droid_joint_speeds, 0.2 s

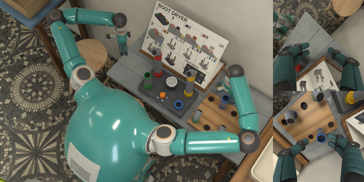R joints 102 85 -67 108 101 -91 -14, 481 -301 182, 0 0 -100, 48 88 0, 51, tips 0 -35 145, 12 34 146, -12 34 146. L joints 105 93 -77 125 -79 82 96, 412 288 152, 0 -1 -100, 76 65 -1, 50, tips 0 34 145, 12 -33 146, -12 -33 147. Torso joints 405. Base. Camera -292 -485 1701, 31 32 -89, 63 -77 -6

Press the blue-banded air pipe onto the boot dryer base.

[0.13, -0.14, -0.22, -0.30, -0.04, 0.08, -0.17, 0.59, 0.000, 0.000, 0.000, 0.000, 0.000, 0.000, 0.000, 0.000, 0.000, 0.02, 0.01, 0.01, 0.01, 0.01, 0.02, 0.01, 0.60, 0.000, 0.000, 0.000, 0.000, 0.000, 0.000, 0.000, 0.000, 0.000, -0.005, 0.000, 0.000, 0.00]
